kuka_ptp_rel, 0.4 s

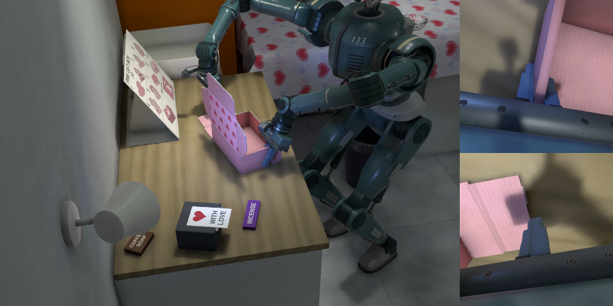R joints 110 54 -124 95 -80 72 39, 481 -321 53, 0 -1 -100, -6 -100 1, 0. L joints 105 22 -125 107 -116 55 92, 498 71 20, 46 -5 -89, -8 -100 2, 9. Torso joints 275. Base. Camera 1228 1227 1102, -37 -71 -60, -86 51 -7

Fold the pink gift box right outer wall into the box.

R: PTP_REL {A1 -3.53, A2 -0.25, A3 -0.68, A4 0.13, A5 -2.18, A6 -3.61, A7 0.98}
R: GRIP(0.8)
L: GRIP(0.0)
